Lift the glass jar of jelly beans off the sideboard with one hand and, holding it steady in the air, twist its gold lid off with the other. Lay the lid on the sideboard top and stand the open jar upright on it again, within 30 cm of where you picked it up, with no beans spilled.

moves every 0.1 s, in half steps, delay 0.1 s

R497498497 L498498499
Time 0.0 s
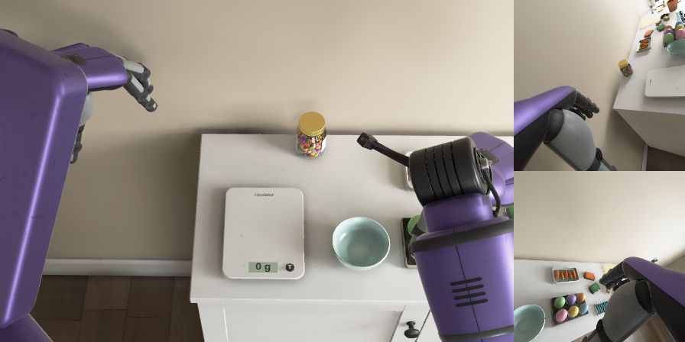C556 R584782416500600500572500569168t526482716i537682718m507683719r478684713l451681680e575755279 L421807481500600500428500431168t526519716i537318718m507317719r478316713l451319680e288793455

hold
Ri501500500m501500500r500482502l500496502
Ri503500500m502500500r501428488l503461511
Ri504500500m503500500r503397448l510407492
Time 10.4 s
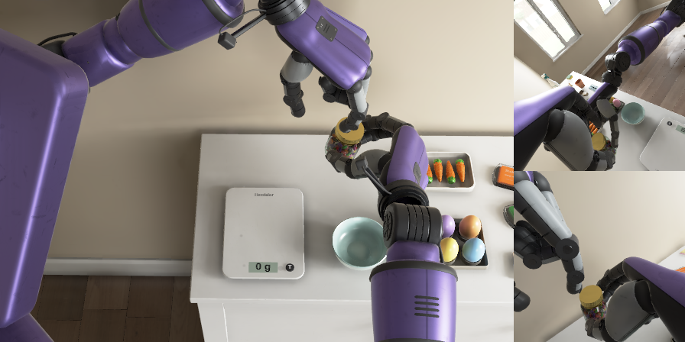C556 R548819473440559554567500574057t526542717i542627719m511624718r483574598l461573589e548790286 L534783469496600499410497543043t526466717i526370719m511424630r483430616l463432605e402763476

R542486456501482502500 L588482487502524491500
R531490467500488500500 L586496488502522493500
R518494481500492500500 L565514489502516493500
R506494492 L533534491504506491500
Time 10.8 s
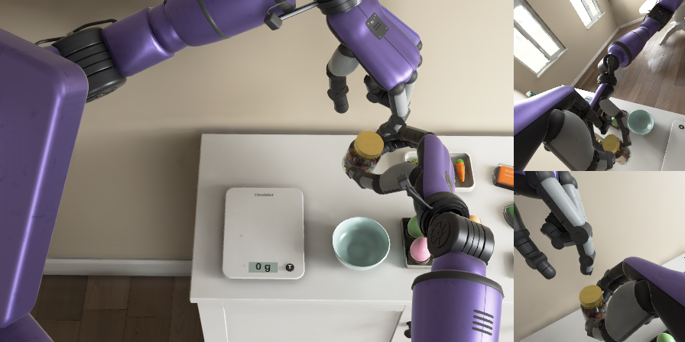C556 R554818466435559548560500580057t526542717i542627719m511624718r483574598l461573589e553787283 L551782467496600499419498558043t526466717i526370719m511424630r483430616l463432605e417752472

R499494498 L506546498504500491500
L494540502
L496524499
hold
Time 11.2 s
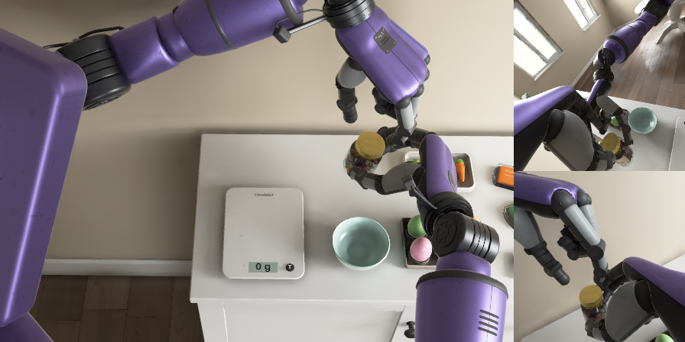C556 R555817466434558548559500581057t526542717i542627719m511624718r483574598l461573589e553786283 L553790467499600500420499559043t526466717i526370719m511424630r483430616l463432605e419753469

hold
hold
hold
hold
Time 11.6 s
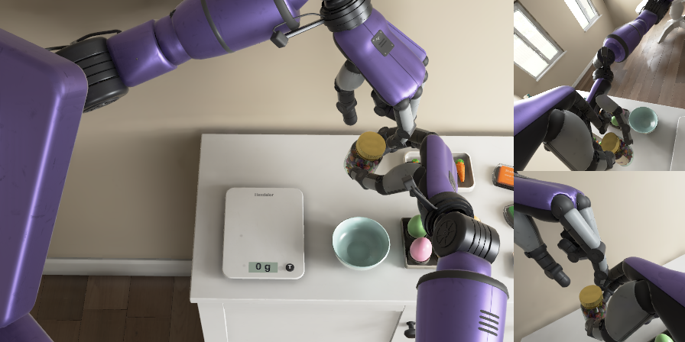C556 R555817466434558548559500581057t526542717i542627719m511624718r483574598l461573589e553786283 L553791467500600500419500559043t526466717i526370719m511424630r483430616l463432605e418755469

L498512499
L495526497502500499500
L495534497
L498532499
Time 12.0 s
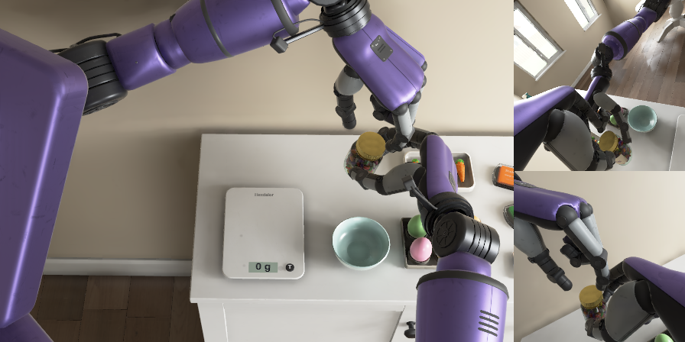C556 R555817466434558548559500581057t526542717i542627719m511624718r483574598l461573589e553786283 L553795467500600501419499559043t526466717i526370719m511424630r483430616l463432605e417756468

L498526499
L497522497
L497514497
L498508499
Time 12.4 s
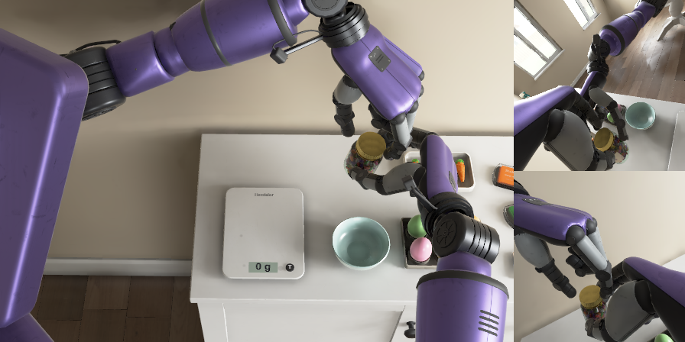C556 R555817466434558548559500581057t526542717i542627719m511624718r483574598l461573589e553786283 L553801467500600501419499559043t526466717i526370719m511424630r483430616l463432605e416759467

hold
hold
hold
hold
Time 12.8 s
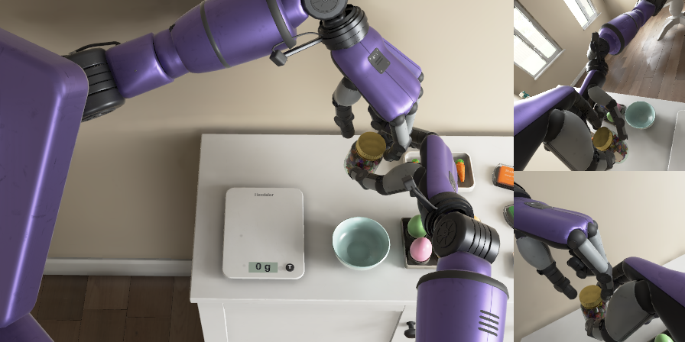C556 R555817466434558548559500581057t526542717i542627719m511624718r483574598l461573589e553786283 L553802467500600501419499559043t526466717i526370719m511424630r483430616l463432605e416760467

hold
L497496497
hold
hold
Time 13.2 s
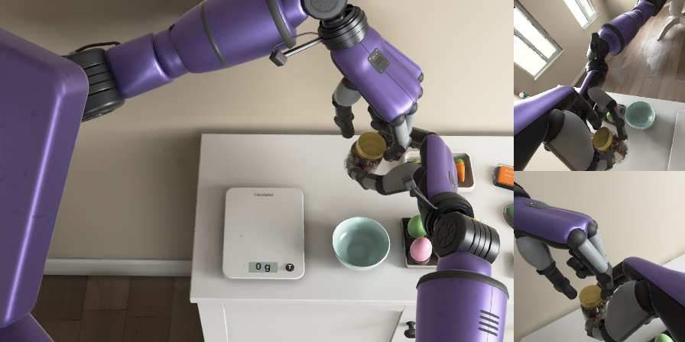C556 R555817466434558548559500581057t526542717i542627719m511624718r483574598l461573589e553786283 L553802467500600501419499559043t526466717i526370719m511424630r483430616l463432605e416760467

hold
L501496498502498501500t500491500i500503500
L505496497503498503500i500504500
L503494495501500504500t500491500
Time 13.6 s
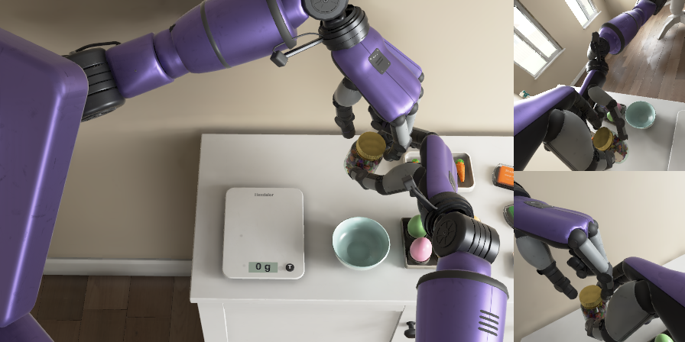C556 R555817466434558548559500581057t526542717i542627719m511624718r483574598l461573589e553786283 L553802467499600502419498558038t526462717i526371719m511424630r483430616l463432605e416760467

Rt505523495i498486497r499501499 L499496496501498502500t500493500i500504500
L498496499502478499500t500494500
L496498499501456498500t500495500i500503500
L497498497501440498500t500499500i499499500
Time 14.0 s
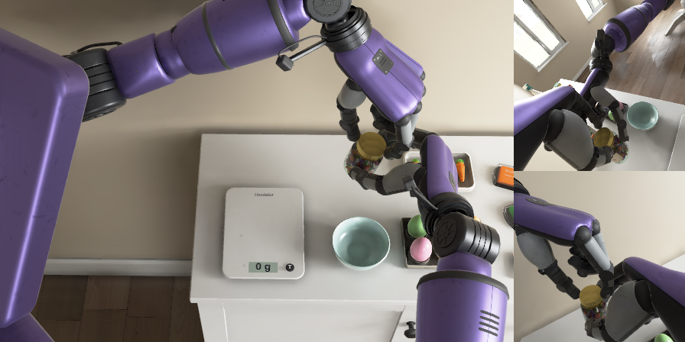C556 R555817466434558548559500581057t527542717i541627719m511624718r482575598l461573589e553786283 L554801467497600502413496549028t526454718i527374719m511424630r483430616l463432605e417760467

L497498497503432497500t502491498i501509499m500500497r500500498l501500498
L499498496503428497500t503482496i502518497m500501494r500500495l501499495
L499498496503426497500t503475493i503526494
L499500496504424499500t503479494i502521495m500500494r500500495l501499496
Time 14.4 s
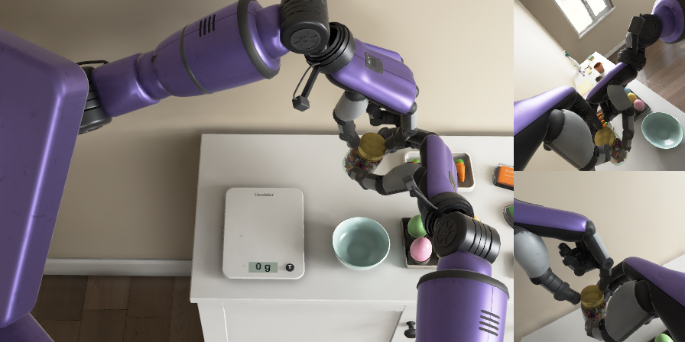C556 R555817466434558547559501581057t527542717i541627719m511623718r482575598l461573589e553786283 L554801467499600501400499497017t526447716i528382718m511425626r483430612l463431601e409770466

Rt502525494m500490497 L498502494505422503500t503479494i501520495m500500494r500500495l501499496
L500502494505420505500t505480495i501520495m500500494r499499495l501499496
L498500494505422505500t507481495m500500495r499499495l501499496
L498500494505426505500t509480495i502520495m500500495r499499495l500499496e572472450
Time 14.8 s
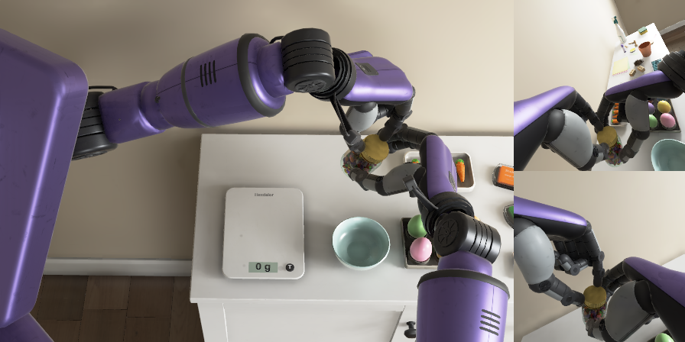C556 R555818466433558547558501582057t524543717i541627719m511624719r482575598l461573589e553786284 L554801467501600500424501435012t521443715i528385718m511425618r483429606l463429596e415777454

L498502494506434507500t509480495m500500495r500499495l500499496e570448474
L499506496506444507500t508485497i502515496m500499495r500499495l500499496e564434492
L499506496504468507500t504488497i502513496m500498497r500498497l500499497
L498506499502490506500t503491498i501509498m500498498r499498498l500499498
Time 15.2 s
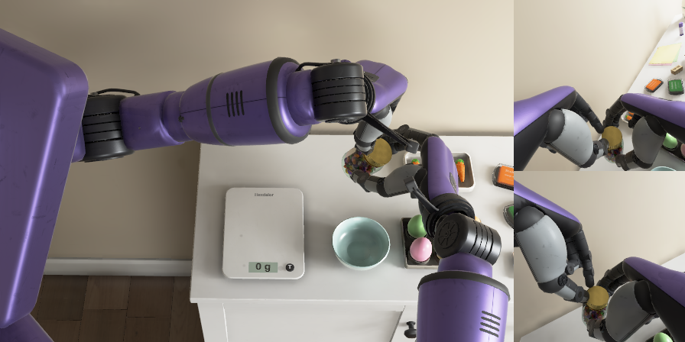C556 R555818465434558547559501581056t521543717i541627719m511624719r482575598l461573589e553786283 L554800467501600502455502411001t525435714i528393716m511424612r483428600l462428591e422771451

Lt503495499i500503500m500498500r499497499
Lt503500500i500499501m500499502r499498501l501500501
L499506496501500502500t502504501i499494501m500500504r500500503l501501503
Lt502508502i499491502m500501507r500501505l502502505
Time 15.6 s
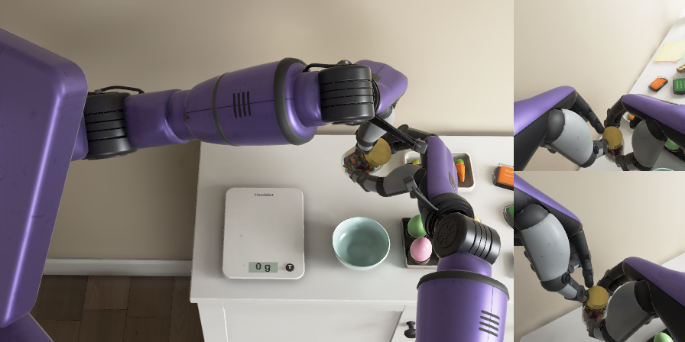C556 R555818466434558547559501581056t522543717i541627719m511624719r482575598l461573589e553786283 L554800467499600502456501410001t525435714i528393717m511422612r482426600l462427591e424769451

Lt502507502m500501507r500502506l501502505
Lt502503502i499500501m500501506r500501505l501502505
L497508497t503501502i500504500
Lt503500501i500506499l501500501
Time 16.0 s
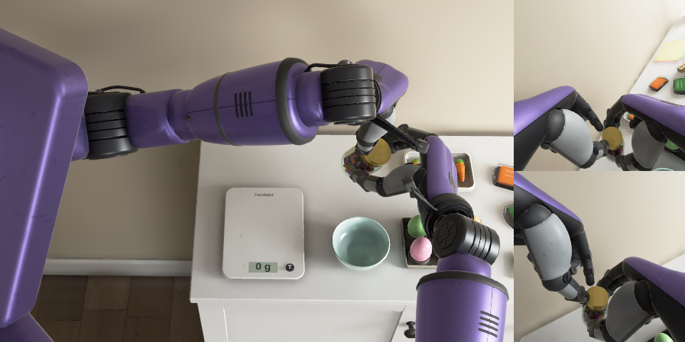C556 R555818466434558548559500581056t521543717i541626719m511624719r482575598l461573589e553786283 L554800467498600502456501410007t524437715i527385719m511424620r482428607l462430597e425768451

Lt503498500i500505499
Lt503497500i500505499m500499500r500500499
Lt503498500m500499499l501500499
Lt503502501i499500500m500499500
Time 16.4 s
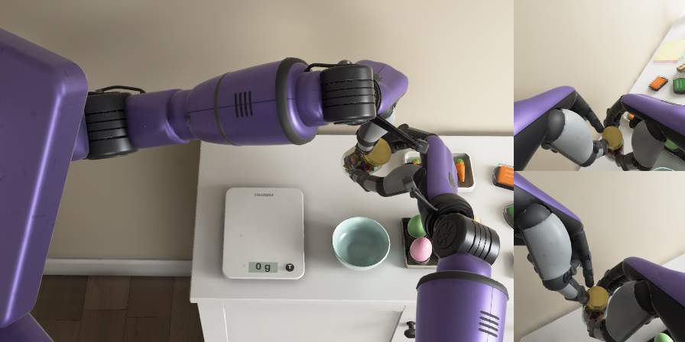C556 R555818466434558548559500581056t521543717i541627719m511624719r482575598l461573589e553786283 L554800467498600502456501410003t524436715i527390718m512424620r483428607l463430597e425768451

L498504499500502500500t502502501m499500501r500500501l501500500
L496494501500508500500t502509502i499495501m499500503r500501503l500500502
L494478502500514500500t502521502i500487501m499500504l501502504e497486519
L491458504498524499500t502525502i499482501m500500504r500499505l500501507e488482532
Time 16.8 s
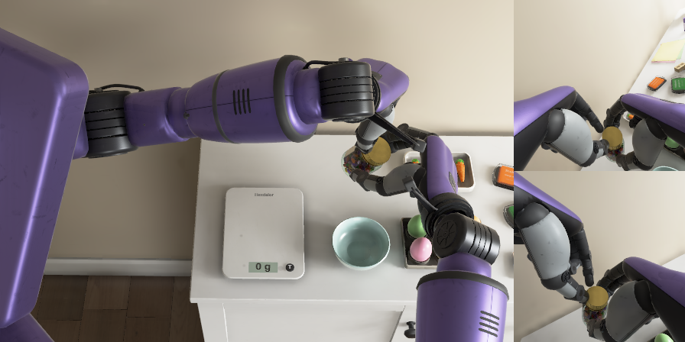C556 R555817466434558548559500581056t522543717i541626719m511624719r482575598l461573589e553786283 L554799467498600502453501412007t525439716i527387719m511423622r483429609l463430598e424768451

R497498497t504525494i499485497m500489497 L484444508495532497500t500524501m500500504r500500504l501502504e480482540
R492504502497502497500 L474446513496536499500t500513500m500500504r500500504l500500503e467480554
R484508510494502491500 L469462514496538499500t500506500i500498500m500500504e456472569
R474512519491502488500 L464474513496538499500m500500503r500501502e451476565
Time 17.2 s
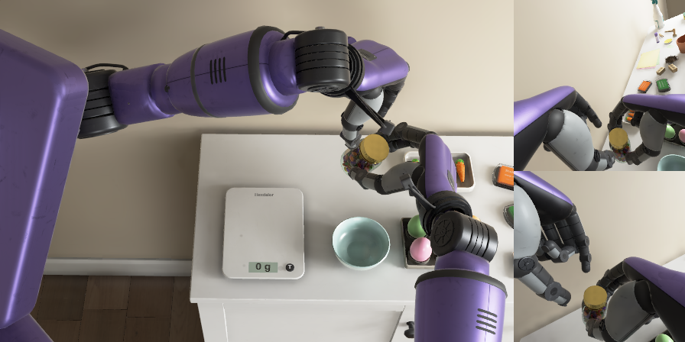C556 R554818467436560548559500580056t524542717i542626719m511623718r482575598l461573589e553786284 L550789469499600502433501426043t526466717i526370719m511424627r483429614l463432603e418765461

R469512525488502485500 L461474516496538499500m500500503r500501502
R465514526487504483500t502525495i498486498 L460472515494538502500
R465514526487504481500t504525495 L462474514494538502500
R463516526487504481500 L464474513496536499500
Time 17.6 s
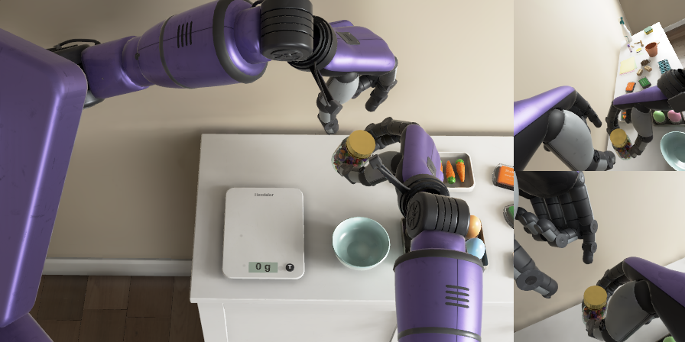C556 R549822472444570543561501579056t523542717i542626719m511623718r482575598l461573589e553784290 L543784472499600502415500448043t526466718i526370719m511424630r483430616l462432604e406763473

R464518528487504481500 L462476514496536499500
R464518528487504481500t505526494i498485497m499488497 L461474516496536501500
R464516528487502481500e483482569 L462474514496536501500
R465516526487502483500e482482567 L464474513496536501500
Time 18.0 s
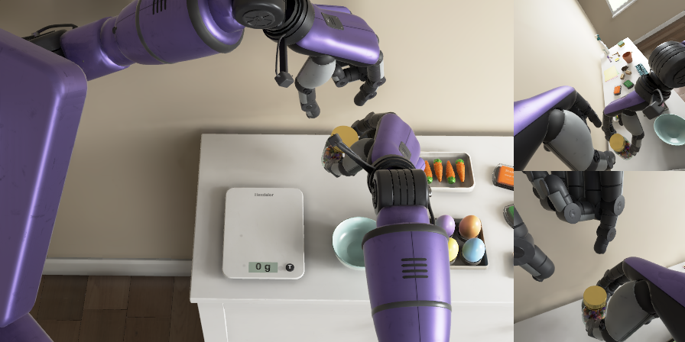C556 R543827478455581537564500577056t524542717i542626720m511623719r482575598l461573589e550783299 L535780475499600501403499474043t526466718i526370719m511424630r483430616l463432604e397761481

R469514523490502484500e479484563 L464476513496536501500
R475510517492502486500 L468476512496530499500
R482504511493502489500 L475482509498522499500
R489502505 L486490504498512501500
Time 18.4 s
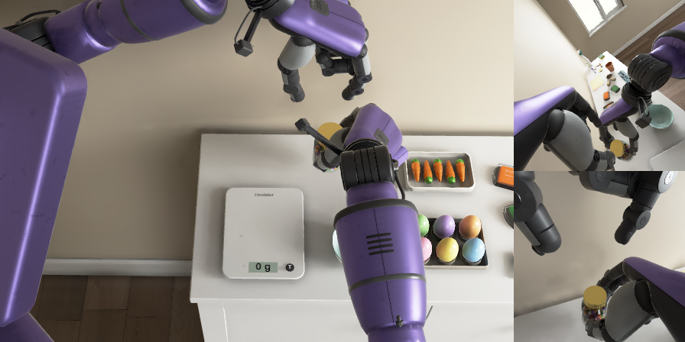C556 R538831482465588531566500576056t525542717i541626720m510622719r482575598l461573589e546781309 L529775478500600501400500499043t526466718i526370719m511424630r483430616l463432604e390759486

hold
hold
hold
hold
